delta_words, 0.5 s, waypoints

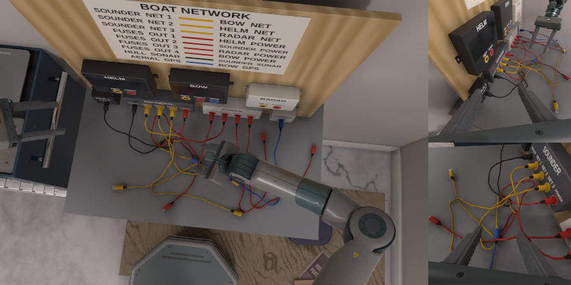R -44 1173 198, -52 82 24, 42 0 91, 74. L -461 1006 290, 76 59 29, 35 0 -94, 77. Base. Camera 1271, 0 98 21, 100 0 0

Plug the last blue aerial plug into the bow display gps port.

R left 5 down 1 tipaway 0 L right 2 up 2 tipaway 0 open 1 B500500500
